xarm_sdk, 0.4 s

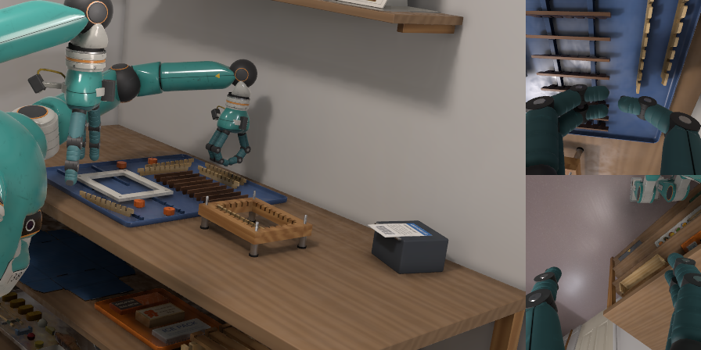R 292 -329 270, 0 0 -100, 0 100 0, 126, tips 0 -75 146, 12 74 147, -12 74 147. L 531 497 70, -7 -6 -100, 77 63 -10, 10, tips 0 14 129, 12 -13 131, -12 -13 131. Base. Camera 496 -1645 637, 6 96 -26, 99 -3 11
right.set_servo_cartesian([291.9, -328.6, 269.6, 180.0, 0.1, 180.0])
right.set_gripper_position(850)
right.move_thumb(0.0, -74.9, 145.6)
right.move_index(11.5, 73.6, 146.7)
right.move_middle(-11.5, 73.6, 146.7)
left.set_servo_cartesian([531.2, 496.6, 70.1, -174.5, 0.2, 129.2])
left.set_gripper_position(65)
left.move_thumb(0.0, 13.8, 129.2)
left.move_index(11.5, -13.0, 130.8)
left.move_middle(-11.5, -13.0, 130.7)
base.move(0.0, 0.0, 0.0)

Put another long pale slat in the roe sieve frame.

right.set_servo_cartesian([291.9, -328.7, 269.6, 180.0, 0.0, 180.0])
left.set_servo_cartesian([522.9, 590.4, 61.8, -173.6, -0.3, 130.1])
left.set_gripper_position(63)
left.move_thumb(0.0, 13.9, 129.2)
left.move_index(11.5, -13.1, 131.3)
left.move_middle(-11.5, -13.3, 130.5)
base.move(0.0, 0.1, 0.0)
